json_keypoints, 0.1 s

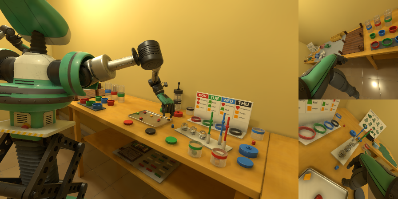R 318 -586 83, -1 -1 -100, -54 -84 1, 21, tips 16 22 125, 15 71 126, 6 43 74, -10 40 66, -21 39 60. L 378 382 340, 0 0 -100, -100 0 0, 96, tips 15 12 123, 21 -106 124, 4 -106 125, -13 -107 122, -28 -104 102. Base. Camera -580 -591 408, 96 13 -25, 15 -99 5
{"right": {"points": [318.9, -585.5, 202.9, 329.0, -569.2, 82.8, 307.2, -603.3, 83.1], "thumb": [15.5, 21.9, 125.0], "index": [15.5, 71.3, 125.6], "middle": [5.9, 43.5, 73.7], "ring": [-9.9, 40.5, 66.1], "little": [-21.0, 39.1, 59.6]}, "left": {"points": [378.2, 381.8, 460.2, 320.3, 381.8, 340.1, 436.3, 381.8, 340.2], "thumb": [15.0, 12.0, 123.1], "index": [21.1, -105.7, 124.2], "middle": [4.0, -106.2, 125.3], "ring": [-12.5, -106.9, 121.5], "little": [-28.1, -104.4, 102.2]}, "base": [0.0, 0.0, 0.000]}

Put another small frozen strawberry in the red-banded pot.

{"right": {"points": [341.5, -568.5, 202.6, 351.8, -552.4, 82.4, 329.7, -586.3, 82.8], "thumb": [15.5, 22.0, 125.0], "index": [15.3, 70.5, 125.5], "middle": [5.8, 43.6, 74.0], "little": [-21.5, 39.2, 59.0]}, "left": {"points": [378.2, 381.7, 460.1, 320.3, 381.7, 340.0, 436.3, 381.7, 340.2]}, "base": [-0.2, -0.1, 0.000]}
